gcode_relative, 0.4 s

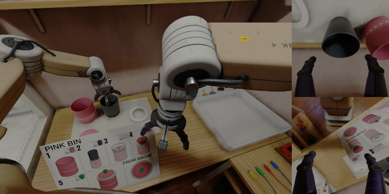R 282 32 303, 0 0 -100, 0 100 0, 126, tips 0 -74 146, 0 74 147. L 514 424 165, 41 32 -85, -61 79 0, 126, tips 0 75 146, 0 -74 147. Base. Camera 95 29 678, 67 23 -70, 32 -95 0

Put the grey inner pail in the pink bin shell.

T2 G91 G1 X-0.2 Y1.2 Z-28.8
